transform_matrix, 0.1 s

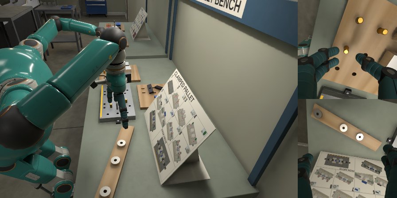R 361 -409 260, 0 0 -100, 0 100 0, 126, tips 0 -75 146, 12 74 147, -12 74 147. L 468 354 73, 0 1 -100, 99 11 0, 30, tips 0 24 146, 12 -23 147, -12 -23 147. Base. Camera 235 -921 663, 35 75 -56, 92 -40 3
right matrix: -1.000 0.001 0.004 0.361 0.001 1.000 -0.001 -0.409 -0.004 -0.001 -1.000 0.260; gripper: 0.126; thumb: 0.000 -0.075 0.146; index: 0.012 0.074 0.147; middle: -0.012 0.074 0.147
left matrix: -0.107 0.994 -0.004 0.468 0.994 0.107 0.006 0.354 0.007 -0.003 -1.000 0.073; gripper: 0.030; thumb: 0.000 0.024 0.146; index: 0.012 -0.023 0.147; middle: -0.012 -0.023 0.147
base: 0.000 0.000 0.000

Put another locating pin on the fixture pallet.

right matrix: -1.000 0.001 0.003 0.361 0.001 1.000 -0.001 -0.409 -0.003 -0.001 -1.000 0.260
left matrix: -0.106 0.994 -0.004 0.468 0.994 0.106 0.006 0.354 0.007 -0.004 -1.000 0.060; gripper: 0.019; thumb: 0.000 0.019 0.146; index: 0.012 -0.017 0.147; middle: -0.012 -0.018 0.147
